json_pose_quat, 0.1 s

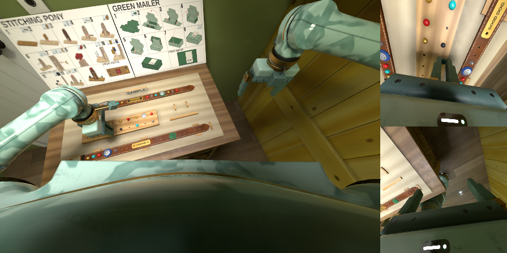R 409 -240 1028, -1 0 -100, 0 -100 0, 110. L 309 340 899, 0 0 -100, -96 -28 0, 12. Base. Camera 110 0 1397, 40 0 -92, 0 -100 0
{"right": {"position": [0.409, -0.240, 1.028], "rotation": [0.001, -1.000, 0.000, 0.006], "gripper": 0.110}, "left": {"position": [0.309, 0.340, 0.899], "rotation": [0.000, -0.799, 0.601, 0.003], "gripper": 0.012}, "base": [0.000, 0.000, 0.000]}

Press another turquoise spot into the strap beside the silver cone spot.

{"left": {"position": [0.277, 0.319, 0.903], "rotation": [-0.001, -0.799, 0.601, 0.003], "gripper": 0.000}}
